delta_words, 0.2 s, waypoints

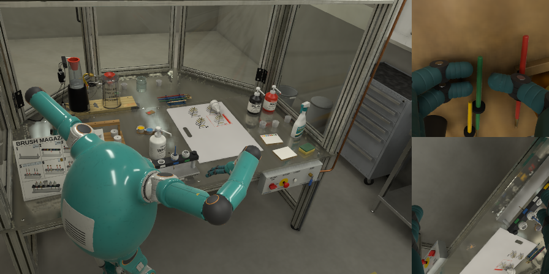R 181 991 1055, -31 91 26, -86 -39 34, 126, tips 0 -75 146, 12 74 147, -12 74 147. L -728 1320 1581, -9 99 -10, 6 -10 -99, 15, tips 0 16 129, 12 -15 131, -12 -15 131. Base. Camera 1334, 6 58 81, 99 -11 0

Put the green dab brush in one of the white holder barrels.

R away 1t500500500i500500500m500500500 L right 0 tipaway 0 close 1t500499500i500501500m500501499 B500500500
